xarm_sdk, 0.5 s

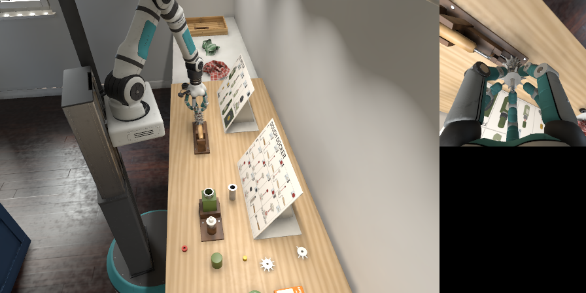R 397 266 138, 0 0 -100, 54 84 0, 43, tips 0 -29 147, 28 -9 147, 17 24 147, -17 24 146, -28 -9 147. Base. Camera 72 -1038 1059, 24 70 -67, 94 -34 -2
arm.set_servo_cartesian([396.9, 266.3, 137.5, 179.8, -0.1, 147.6])
arm.set_gripper_position(230)
arm.move_thumb(0.0, -29.3, 146.5)
arm.move_index(28.1, -9.0, 146.9)
arm.move_middle(17.3, 24.0, 147.0)
arm.move_ring(-17.3, 23.8, 146.4)
arm.move_little(-28.2, -9.2, 146.7)
base.move(0.0, 0.0, 0.0)

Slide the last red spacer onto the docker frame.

arm.set_servo_cartesian([395.0, 224.3, 203.3, 179.9, -0.1, 147.6])
arm.set_gripper_position(226)
arm.move_thumb(0.0, -29.6, 146.6)
arm.move_index(27.5, -9.1, 146.6)
arm.move_middle(16.9, 23.5, 147.1)
arm.move_ring(-16.8, 23.3, 146.3)
arm.move_little(-27.7, -8.9, 146.7)
base.move(0.0, 0.1, 0.0)
